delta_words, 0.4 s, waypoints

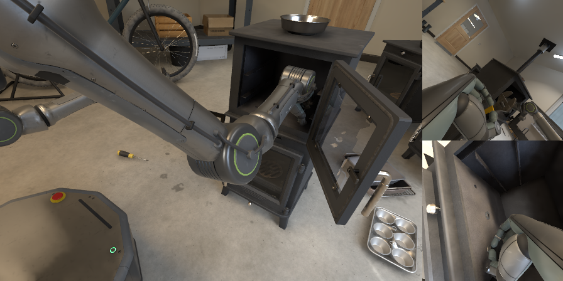R 333 412 696, 52 86 3, 5 -7 100, 0, tips 22 43 127, 22 68 131, 8 53 75, -12 52 67, -26 50 61. L -149 323 758, 81 0 -59, -58 18 -80, 4, tips 20 -39 129, 22 -68 130, 8 -53 74, -12 -52 66, -26 -50 60. Camera 921, 2 59 81, 100 -3 0

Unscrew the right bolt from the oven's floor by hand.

R left 1 away 2 ccw 10 tipright 3 close 1t502522488i505476482m500500500r500500500l500500500 L right 0 close 4t503476487i506524481m500501501r500500500l501501501
